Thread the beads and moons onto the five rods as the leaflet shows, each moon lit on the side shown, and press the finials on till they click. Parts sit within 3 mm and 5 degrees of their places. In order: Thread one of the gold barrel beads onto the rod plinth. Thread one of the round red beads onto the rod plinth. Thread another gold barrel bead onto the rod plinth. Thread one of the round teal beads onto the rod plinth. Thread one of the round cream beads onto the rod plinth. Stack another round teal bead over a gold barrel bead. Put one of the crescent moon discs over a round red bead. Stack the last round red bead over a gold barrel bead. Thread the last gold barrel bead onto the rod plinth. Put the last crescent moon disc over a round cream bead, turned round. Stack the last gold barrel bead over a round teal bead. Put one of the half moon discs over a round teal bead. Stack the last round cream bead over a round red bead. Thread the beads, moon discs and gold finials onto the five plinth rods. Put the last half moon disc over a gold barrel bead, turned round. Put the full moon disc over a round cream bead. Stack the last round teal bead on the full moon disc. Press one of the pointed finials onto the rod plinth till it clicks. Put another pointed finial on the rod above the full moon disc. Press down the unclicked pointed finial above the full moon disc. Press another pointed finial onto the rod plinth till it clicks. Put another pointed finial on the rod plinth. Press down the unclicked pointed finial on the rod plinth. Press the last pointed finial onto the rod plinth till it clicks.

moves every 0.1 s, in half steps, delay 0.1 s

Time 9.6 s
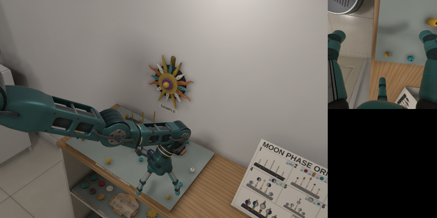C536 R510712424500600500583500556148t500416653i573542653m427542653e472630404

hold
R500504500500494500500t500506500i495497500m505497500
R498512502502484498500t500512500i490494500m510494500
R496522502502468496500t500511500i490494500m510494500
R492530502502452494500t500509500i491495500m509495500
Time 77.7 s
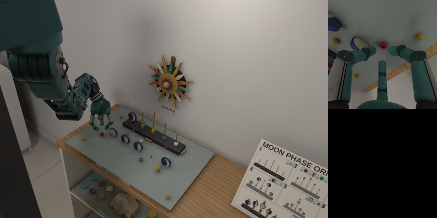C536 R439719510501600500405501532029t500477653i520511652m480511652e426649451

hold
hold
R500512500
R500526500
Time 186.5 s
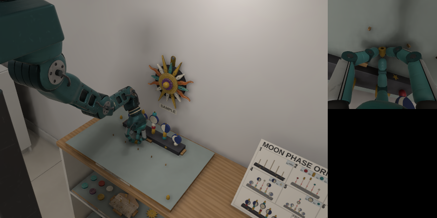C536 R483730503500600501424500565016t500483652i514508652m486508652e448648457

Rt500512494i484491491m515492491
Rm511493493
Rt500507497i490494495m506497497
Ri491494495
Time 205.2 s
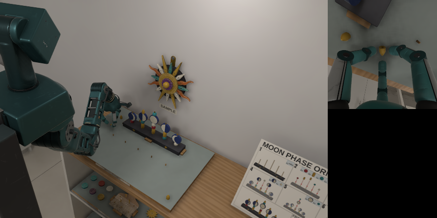C536 R448728530499600499445499416030t500477652i520512653m480512653e433700457

R500514500
hold
R500504500
hold
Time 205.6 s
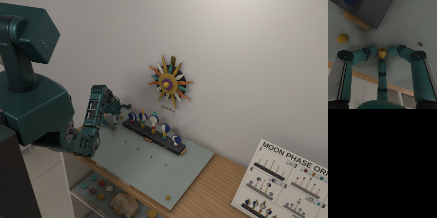C536 R448730530500600500446500416030t500477652i520512653m480512653e433700457

Rt500505500i495497500m505497500
hold
Rt500505500
Rt500504500i494497499m505497499
Rt500502499i495497498m503498498
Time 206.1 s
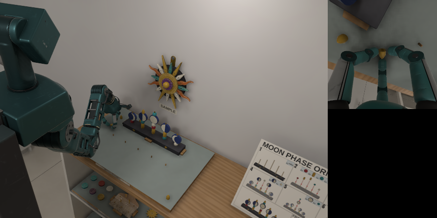C536 R448730530500600499446499416021t500482652i518511653m484509653e433700457

Rt500505498i491495496m507496497
Rt500505498i491495496m507496497
Ri494496497
hold
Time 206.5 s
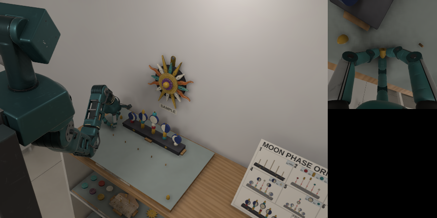C536 R448730530500600500446500416013t500485652i514508652m488507651e433700457

hold
R500484498502502500500m504497498
R504466496506506502500
R520452493516522505500i496497498m503498498
R535448486528538505500t500503499i497498499m502498499
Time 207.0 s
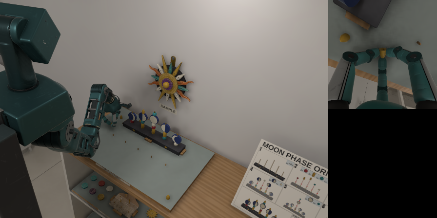C536 R449725530499600503443502418013t500485652i514508652m488507651e434701456

R543450480536546510500
R545454478537548512500
R549458477539548514500i495497498m503497498
R547460476541546516500t500504498m504497498
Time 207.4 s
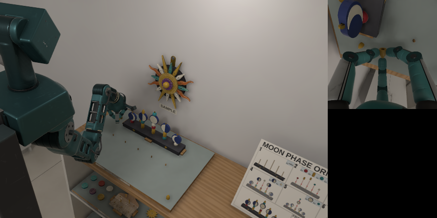C536 R457716527497596526421514440014t500485652i515508652m488507651e436704451

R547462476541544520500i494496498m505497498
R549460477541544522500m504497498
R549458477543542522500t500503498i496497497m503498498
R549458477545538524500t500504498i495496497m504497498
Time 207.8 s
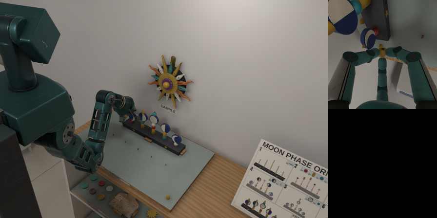C536 R469705522498581559403513480013t500485652i514508652m488507651e440710441

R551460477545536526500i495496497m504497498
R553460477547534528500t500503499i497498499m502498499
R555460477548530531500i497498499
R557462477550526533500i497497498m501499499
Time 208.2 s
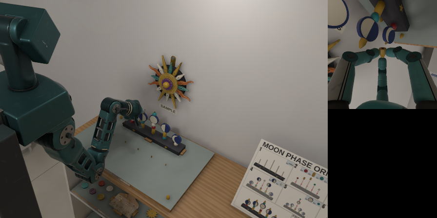C536 R479697519502560580400498504013t500485652i514508652m489506651e442712434

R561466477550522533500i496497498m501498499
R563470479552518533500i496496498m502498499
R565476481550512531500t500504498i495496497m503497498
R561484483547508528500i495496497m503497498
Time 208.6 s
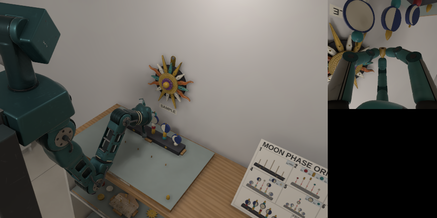C536 R493688514506522597407466514013t500485652i514508652m489506651e445716423

R549494487537504522500i496496498m501498499
R535502490525502515500i496496498m502498499
R516502495514500507500t500503499i498497499m500499500
R504502498i498497499m500498500
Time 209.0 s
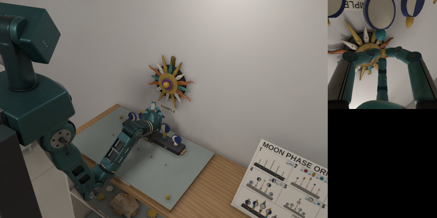C536 R503686512507500600414450506013t500485652i514508652m489506651e445716418

Ri497497499m500498500
Ri497497498m501498499
Ri497496498m501498499
R500500502494500500500i497496498m501498499
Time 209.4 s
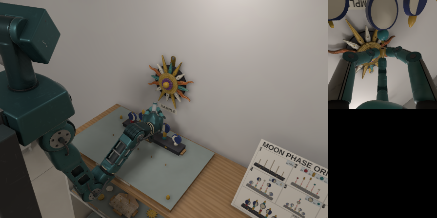C536 R503686512507499600414450505013t500485652i514508652m489507651e445716418

R500500502490500501500i498497498m500498499
R500498502484500501500i498497498m500498499
R500496502480500499500i498496498m500498499
R500498502484500499500i497496499m500498500
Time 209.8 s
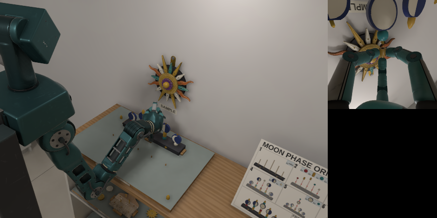C536 R503686512507508599414450510013t500485652i514508652m489507651e448715422

R500500502488500499500i497496499m500498500
R500504500i497496499m500498500
R500506500i498496498m500498499
R500510500i498496498m500498499
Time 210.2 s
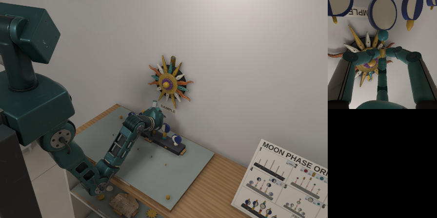C536 R503687512507515599413452513013t500485652i514508652m488507651e449714423

R500512500i498496498m500498499
R500512500i498496498m500498500
R500512500i498496498m500498500
R500510500i498496499m500498500
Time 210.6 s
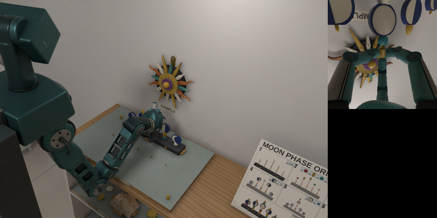C536 R503689512507515599413452513013t500485652i514508652m488507651e448715422

Ri498496499m500498500
Ri498496499m500498500
Ri498496498m500498499
Ri498496498m500498499
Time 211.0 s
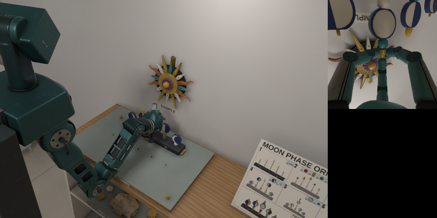C536 R503690512507515599413452513013t500485652i514508652m488507651e448715422

Rt500504498i498496498m500498499
Ri498496499m500498500
Rt500502499i499498499m500499500
Rt500499500i499500500
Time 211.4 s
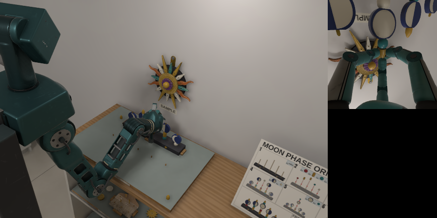C536 R503690512507515599413452513013t500486652i514508652m488507651e448715422

Ri501500500m499500500
Rt500498500i501501500m498501500
Rt500498500i502501500m497502500
Rt500497500i503502500m497502500
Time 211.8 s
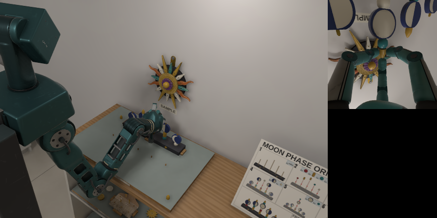C536 R503690512507515599413452513016t500483652i515509652m487507651e448715422

Rt500495500i504502500m496502500
Rm496502500
Rm496502501
hold
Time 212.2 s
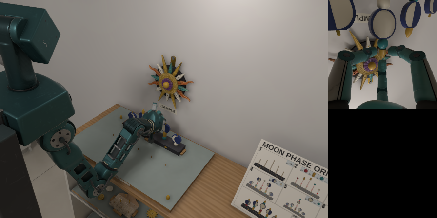C536 R503690512507515599413452513026t500479652i519511652m483510651e448715422

hold
Rt500499501
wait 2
R500496500
R500488500e500488500
R500476500e498474500
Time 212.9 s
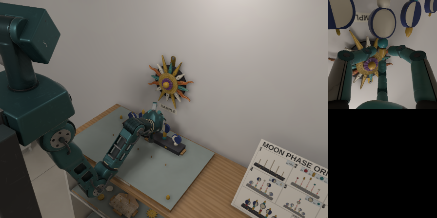C536 R503689512507515599413452513028t500477653i519511652m481511652e448714422

R500464500e498462500
R498456500e502458502
R500448500e506456506
R500452500e504458504
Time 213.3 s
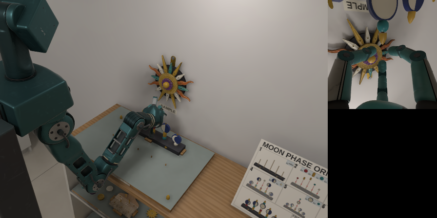C536 R503681512507515599413452513028t500477653i519511652m481511652e448708422

R500458500e502458502
R500462500e498460498
R500460500e498458500
R500460500e500458500
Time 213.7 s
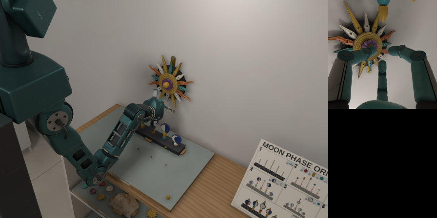C536 R503670512507515599413452513028t500477653i519511652m481511652e448697423

R500458500e500458500
R500460500e500458500
R500456500e500458500
R500456500e500458500
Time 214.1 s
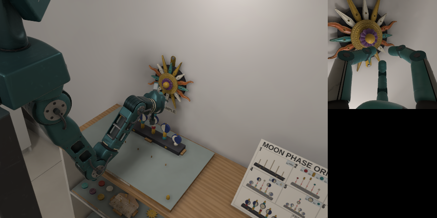C536 R503662512507515599414452513028t500477653i519511652m481511652e448688423

R500458500e500458500
R500462500e498460500
R500462500e498460500
R500466500e496460496
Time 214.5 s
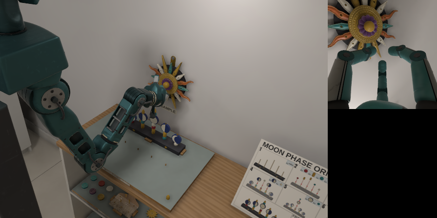C536 R503653512507515599413452513028t500477653i519511652m481511652e448679423

R500478500e494468494
hold
hold
R500498500
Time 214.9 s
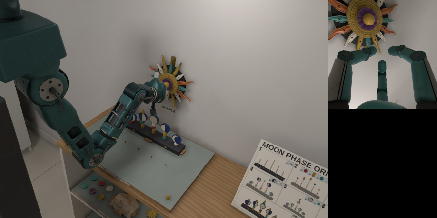C536 R503650512507515599413452513028t500477653i519511652m481511652e447675422

hold
hold
R500502500490502499500t500501500i499499501m500500501
R500508500478504497500t500504499i497498499m503498499
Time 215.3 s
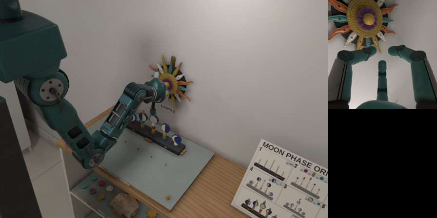C536 R503650512508517598413452515028t500477653i519511652m481511652e448675423

R498520502462506492500t500501499i499499500m501500500
R498530506451504487500
R500534508441500485500
R500536508437496485500t500500501
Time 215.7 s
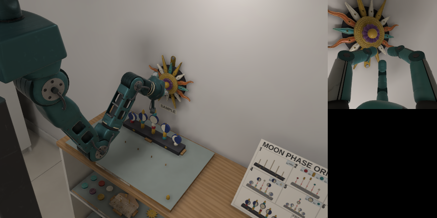C536 R503656512512543589411465529025t500479652i518510652m482510652e450672429

R500536506435492487500
R500536506435488489500
R502534508436482491500
R502536508438478495500
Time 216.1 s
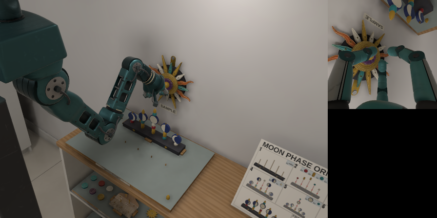C536 R503666513512582556406492532025t500479653i518510652m482510652e455663446

R502536508440472497500
R502536508442470499500
R500536508446468503500
R500538508452470505500
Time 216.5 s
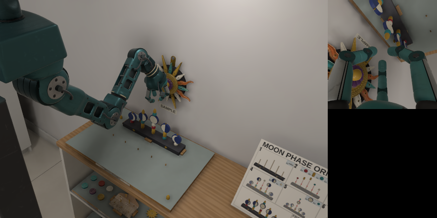C536 R503673513506597523401502515025t500479653i518510652m482510652e456657454

R500536506464476504500
R502532502478484503500
R500518500
R500506500
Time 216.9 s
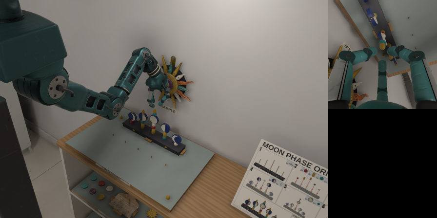C536 R503681514500600500400500499025t500479653i518510652m482510652e458650460

R500500498500500500500
hold
hold
R500512502
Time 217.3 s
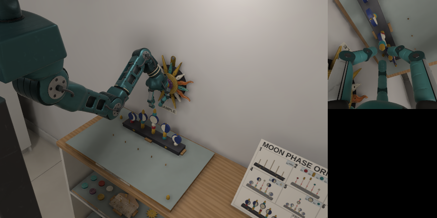C536 R503681514500600500400500499025t500479653i518510652m482510652e458650460

R500526502
R500536500
R500536500502500500500
R500528500
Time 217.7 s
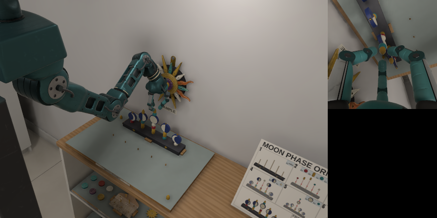C536 R503687514500600500400500499025t500479653i518510652m482510652e457652459

R500516500
R500506500
R500502500
hold
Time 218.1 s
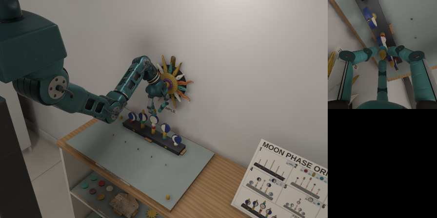C536 R503690514500600500400500499025t500479653i518510652m482510652e457653458

Rt500506499i496498500m504498500
Ri492495500m508495500
Rt500505500i496498500m504498500
Rt500504500i496498500m504498500
Rt500504500i499500500m503498500
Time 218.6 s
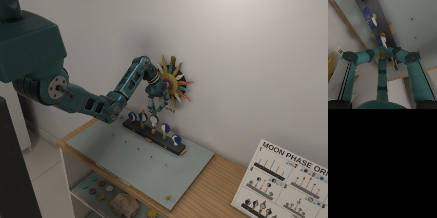C536 R503690514500600500400500499013t500485652i513508652m487508652e457653458

Rt500502499i495497498m505497498
Rt500506496i489494494m511494494
Rt500509495i486492492m513493492
hold
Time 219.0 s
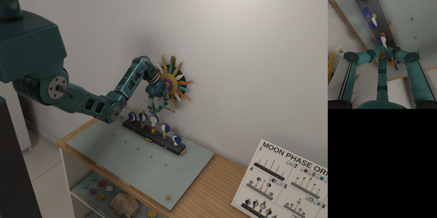C536 R503690514500600500400500499010t500487651i512507652m489506652e457653458

hold
R502502500i487492492
R502508500t500509495m513493492
R500512500
